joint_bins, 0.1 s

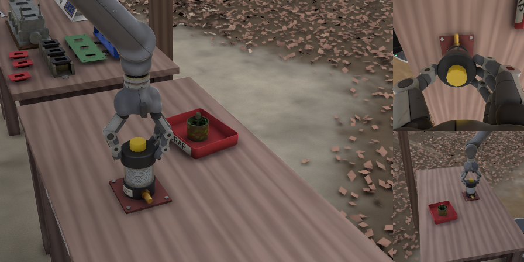R joints 3 42 -3 97 -9 47 -12, 632 -53 139, 0 0 -100, 99 -14 0, 83, tips 0 -57 176, 30 39 178, 0 49 178, -30 40 178. Torso joints 865. Base. Camera 236 -1062 821, 42 76 -50, 88 -47 3

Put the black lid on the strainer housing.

123 128 120 128 136 129 161 113 128 128 128 128 128 128 128 128 128 128 128 128 128 128 128 128
